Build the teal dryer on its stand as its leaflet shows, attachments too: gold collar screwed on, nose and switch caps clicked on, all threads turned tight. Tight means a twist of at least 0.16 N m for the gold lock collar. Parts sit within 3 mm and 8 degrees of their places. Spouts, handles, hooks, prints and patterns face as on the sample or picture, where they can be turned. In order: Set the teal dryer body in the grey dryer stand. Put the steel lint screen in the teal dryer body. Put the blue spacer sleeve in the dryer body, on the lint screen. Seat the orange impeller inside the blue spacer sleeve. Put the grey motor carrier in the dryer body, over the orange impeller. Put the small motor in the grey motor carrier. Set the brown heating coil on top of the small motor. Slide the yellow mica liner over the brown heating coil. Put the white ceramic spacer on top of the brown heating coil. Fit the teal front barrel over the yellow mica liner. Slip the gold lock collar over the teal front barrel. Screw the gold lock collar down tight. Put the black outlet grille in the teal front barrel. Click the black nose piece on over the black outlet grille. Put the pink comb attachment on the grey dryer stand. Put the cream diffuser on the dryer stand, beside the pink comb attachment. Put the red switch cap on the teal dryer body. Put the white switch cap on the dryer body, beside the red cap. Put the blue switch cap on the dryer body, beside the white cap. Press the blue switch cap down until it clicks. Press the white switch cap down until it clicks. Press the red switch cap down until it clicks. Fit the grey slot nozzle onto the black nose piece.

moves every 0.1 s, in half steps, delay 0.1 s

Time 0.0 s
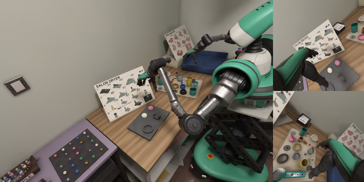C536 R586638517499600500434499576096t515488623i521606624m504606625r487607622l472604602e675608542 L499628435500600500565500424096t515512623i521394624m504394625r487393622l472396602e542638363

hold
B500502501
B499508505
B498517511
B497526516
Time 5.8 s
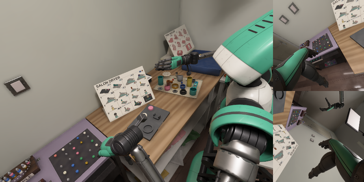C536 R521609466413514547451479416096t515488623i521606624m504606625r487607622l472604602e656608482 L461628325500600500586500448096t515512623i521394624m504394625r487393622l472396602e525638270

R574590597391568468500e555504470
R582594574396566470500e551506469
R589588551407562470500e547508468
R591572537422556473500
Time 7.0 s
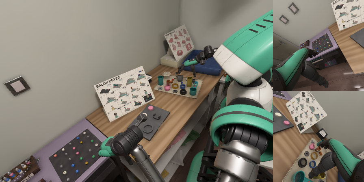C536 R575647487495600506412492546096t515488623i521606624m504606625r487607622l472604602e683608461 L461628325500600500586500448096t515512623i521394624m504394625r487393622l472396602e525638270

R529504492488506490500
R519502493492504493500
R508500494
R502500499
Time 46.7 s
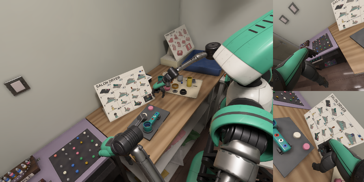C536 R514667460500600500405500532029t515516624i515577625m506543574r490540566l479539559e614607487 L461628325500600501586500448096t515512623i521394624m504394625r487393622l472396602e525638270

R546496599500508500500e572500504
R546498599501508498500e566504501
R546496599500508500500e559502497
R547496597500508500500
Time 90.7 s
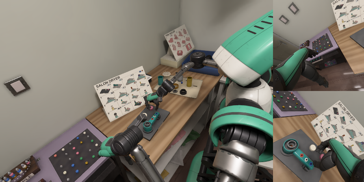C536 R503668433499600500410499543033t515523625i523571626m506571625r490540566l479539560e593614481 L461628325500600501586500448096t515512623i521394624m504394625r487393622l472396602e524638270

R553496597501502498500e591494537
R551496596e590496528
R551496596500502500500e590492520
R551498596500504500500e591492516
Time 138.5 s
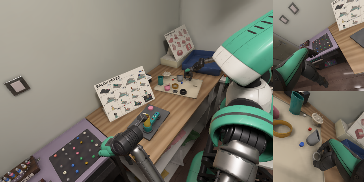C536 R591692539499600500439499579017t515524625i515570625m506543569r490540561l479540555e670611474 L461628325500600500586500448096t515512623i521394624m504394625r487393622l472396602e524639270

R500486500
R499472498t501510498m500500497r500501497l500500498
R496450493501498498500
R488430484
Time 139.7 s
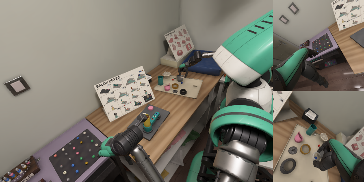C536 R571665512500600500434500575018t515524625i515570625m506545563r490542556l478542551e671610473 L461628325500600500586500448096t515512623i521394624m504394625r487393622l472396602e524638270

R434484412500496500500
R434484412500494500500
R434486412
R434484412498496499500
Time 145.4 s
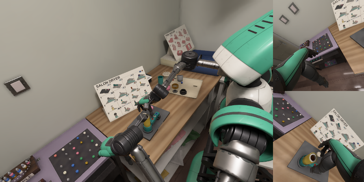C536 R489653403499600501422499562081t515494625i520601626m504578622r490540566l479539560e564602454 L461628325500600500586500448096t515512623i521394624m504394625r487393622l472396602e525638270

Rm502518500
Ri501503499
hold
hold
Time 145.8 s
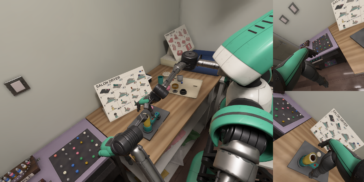C536 R489653403499600501422499562096t515488623i523602625m506606625r490540566l479539560e564602454 L461628325500600500586500448096t515512623i521394624m504394625r487393622l472396602e525638270

R506498514t500510501i500496500m500494500
R514496531t500516501i500490500m500488500e517492526
R525496555500498500500t500516501i500490500m500487500e534492548
R534498577t500513501i501494499m500487501e552496565
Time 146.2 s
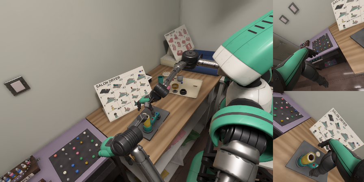C536 R491652408499600501422498562082t515500624i523595627m506598625r490540566l479539560e568601460 L461628325500600501586500448096t515512623i521394624m504394625r487393622l472396602e524639270

R542500592500498500500t500507500i501493499m500489500e566500574
R547500597500496500500i500496500m500495500e577500573
R546502599i500496500m500496500e582504568
R546502599499498498500t500501500m500499500e583504558
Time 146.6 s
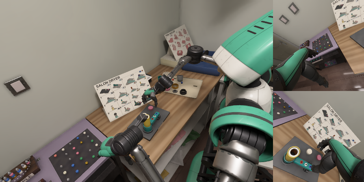C536 R499652425499600501420498561064t515509624i524588625m506586625r490540566l479539560e579601471 L461628325500600501586500448096t515512623i521394624m504394625r487393622l472396602e524639270

R543504600499498498500t500506500i500497500m500497500r500500499l500500499e589508553
R541502602500496500500t500501500i500499500m500499500r500501500l500501500e588506542
R539504603t500502500m500499500r500501500l500501500
R537502602500498500500t500497500i500498500r500500501l500500501
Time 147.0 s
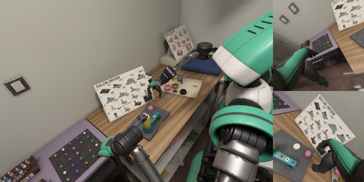C536 R508653447499600501419499559058t515512624i524586626m506584625r490540566l479539559e598602483 L461628325500600501586500448096t515512623i521394624m504394625r487393622l472396602e524639270

R532504603501498498500
R530504605501498498500
R527504606500498500500e566504509
R525504607500496500500e561500505
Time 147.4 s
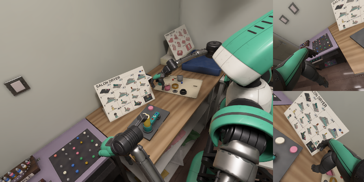C536 R515654470500600501418499557060t515510624i524585626m506584625r490540567l479539560e616605488 L461628325500600501586500448096t515512623i521394624m504394625r487393622l472396602e524639270

R521504606
R519506606500498500500
R516506607
R516506609500498500500
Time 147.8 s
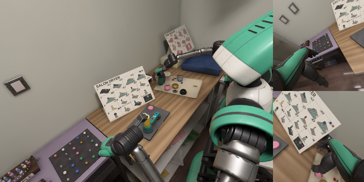C536 R520655493500600500417500555060t515509624i524584626m506584625r490540567l479539560e626606488 L461628325500600500586500448096t515512623i521394624m504394625r487393622l472396602e524638270

R516508609500496500500
R515510606
R515516605502498501500e498502499
R514522600502498501500e487502500
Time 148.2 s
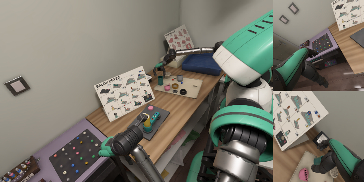C536 R524657516500600500416500554060t515509624i524584626m506584625r490540567l479539560e629608488 L461628325500600500586500448096t515512623i521394624m504394625r487393622l472396602e524638270

R513530585e481508501
R511538564500498500500
R504536535
R503530511
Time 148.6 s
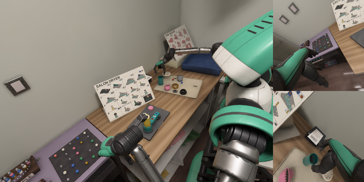C536 R526663535500600499415500552060t515509624i524584626m506584625r490540567l479539560e625609488 L461628325500600500586500448096t515512623i521394624m504394625r487393622l472396602e524638270

R501516502
R500504500
hold
hold
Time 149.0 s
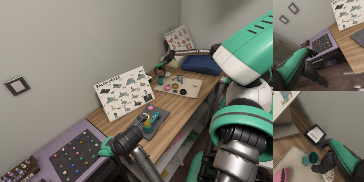C536 R527668536500600500415500552060t515509624i524584626m506584625r490540567l479539560e624611488 L461628325500600500586500448096t515512623i521394624m504394625r487393622l472396602e524638270

R501508498
R501518498501500502500
R501528498
R500532500
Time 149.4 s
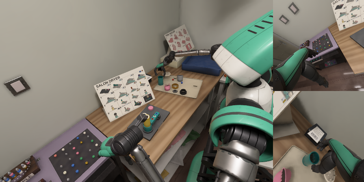C536 R527671536499600500415499552060t515509624i524584626m506584625r490540567l479539560e624612488 L461628325500600500586500448096t515512623i521394624m504394625r487393622l472396602e524638270

R500526500
R501520498
hold
R500502500
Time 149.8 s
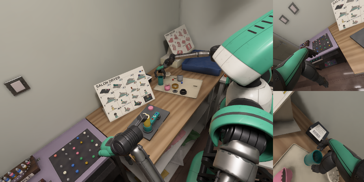C536 R526676536499600500415499552060t515509624i524584626m506584625r490540567l479539560e624613488 L461628325500600500586500448096t515512623i521394624m504394625r487393622l472396602e524638270

hold
hold
R502502501t500503500i500498500m500497500
Rt500505500i500495500m500495500
R502502501t500505500m500495500
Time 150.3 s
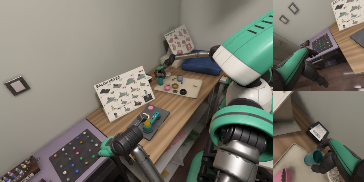C536 R527676536499600500415499552056t515511624i524583626m506582625r490540567l479539560e624613488 L461628325500600500586500448096t515512623i521394624m504394625r487393622l472396602e524638270

Rt500505500i500495500m500495500
Rt500504500i500495500m500495500
Rt500504500i500495500m500495500
Rt500499500i500495500m499500500
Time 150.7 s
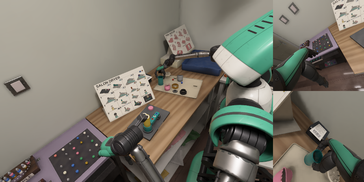C536 R527676536499600500415499552047t515515624i524577626m506577625r490540567l479539560e624613488 L461628325500600500586500448096t515512623i521394624m504394625r487393622l472396602e524638270

Rt500503500i500499500m500499500r500500499
Rt501509499i500497499m500497499r500500498l500500498
Rt501516498i499495499m500493498r500500497l501500497
Ri499494499r500500497
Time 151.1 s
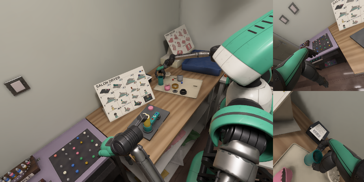C536 R527676536499600500415499552046t515516624i524576625m506577625r490540565l479539559e624613488 L461628325500600500586500448096t515512623i521394624m504394625r487393622l472396602e524638270

Rt501515498i499492499m500492498r500500497l501501497
R500496500r500500497
R500486500r500500497l500500498
R499472496r500500497l500500498
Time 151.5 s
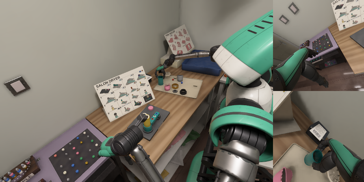C536 R527676536499600500415499552044t515517624i524576625m506576625r490540562l479540556e624613488 L461628325500600500586500448096t515512623i521394624m504394625r487393622l472396602e524638270

R495456482
R488446461r500501497l500501498
R483446437e508476502
R475450414r500501498l500501498
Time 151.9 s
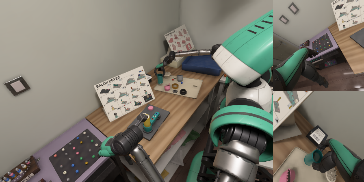C536 R525666531498600501415498552044t515517624i524576625m506576625r490540559l479540553e626611488 L461628325500600500586500448096t515512623i521394624m504394625r487393622l472396602e524638270

R472456402
R472462398r499501498l500501498
R472466398
R470470395e475484499
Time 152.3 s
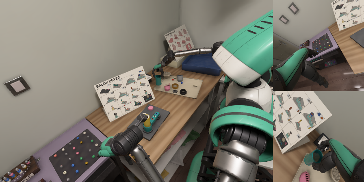C536 R519657509498600501415498552044t515517624i524576625m506576625r490541557l478541551e626607488 L461628325500600500586500448096t515512623i521394624m504394625r487393622l472396602e524638270

R470472395r500502499
R470472395
R470472395
R470472395e446484492
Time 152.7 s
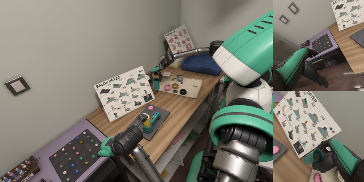C536 R512651487498600501415498552044t515517624i524576625m506576625r490543555l478542551e620605488 L461628325500600500586500448096t515512623i521394624m504394625r487393622l472396602e524638270

R470472395e445480490
R470472395e438476484
R470470397
R472472396
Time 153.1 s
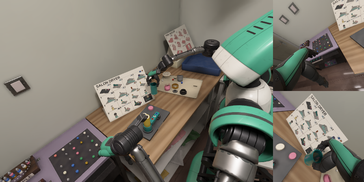C536 R505645461499600501415498552044t515517624i524576625m506576625r490543555l478542551e605599485 L461628325500600500586500448096t515512623i521394624m504394625r487393622l472396602e524638270

R472474396499500498500
R470472395e427478464
R470472395e429474458
R470472395e431476452
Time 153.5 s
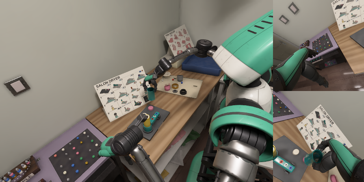C536 R499639439500600500415500552044t515517624i524576625m506576625r490543555l478542551e589595477 L461628325500600500586500448096t515512623i521394624m504394625r487393622l472396602e524639270

R470474395e432478447
R470476395e433478438
R472486396e436486435
R472494402e442492435
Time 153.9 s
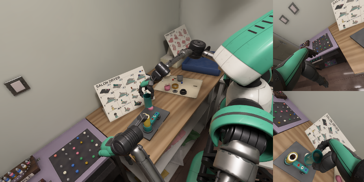C536 R492635416500600500415500552044t515517624i524576625m506576625r490543555l478542551e574591464 L461628325500600500586500448096t515512623i521394624m504394625r487393622l472396602e524638270

R478510425
R486522448499498502500
R495526476
R498526493
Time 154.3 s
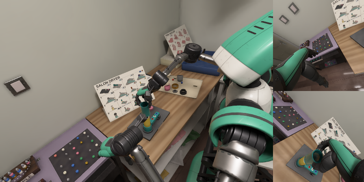C536 R489638404500600500414500552044t515517624i524576625m506576625r490543555l478542551e567591456 L461628325500600500586500448096t515512623i521394624m504394625r487393622l472396602e524639270

R500516500
hold
hold
R502500501
R502504501
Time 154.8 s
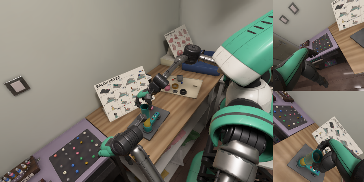C536 R489641403499600500414499552044t515517624i524576625m506576625r490543555l478542551e567593456 L461628325500600500586500448096t515512623i521394624m504394625r487393622l472396602e524639270

R499506502
R499508502
R502510501
R502510499
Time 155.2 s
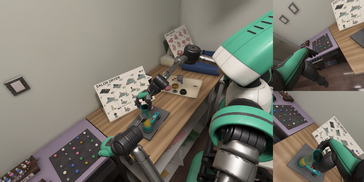C536 R488642404499600500414499551044t515517624i524576625m506576625r490543555l478542551e567594456 L461628325500600500586500448096t515512623i521394624m504394625r487393622l472396602e524639270

R500508500
R500504500
hold
hold
